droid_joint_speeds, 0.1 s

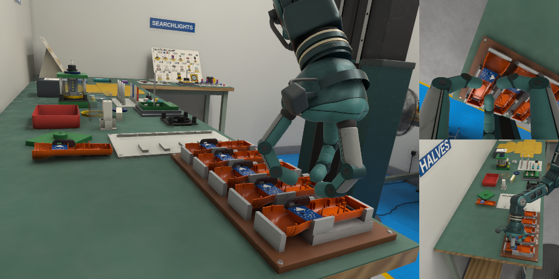R joints -54 8 83 27 -60 136, 282 347 72, 0 0 -100, 2 -100 0, 30, tips 0 -22 140, 20 12 138, -20 12 138. Torso joints 839. Base. Camera 537 634 225, -35 -90 -27, -94 34 8

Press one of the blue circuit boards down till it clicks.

[0.00, 0.00, 0.00, 0.00, 0.00, 0.00, 0.86, 0.000, 0.039, 0.017, -0.029, -0.017, 0.017, 0.029, -0.017, 0.017, 0.000, 0.000, 0.000, 0.00]
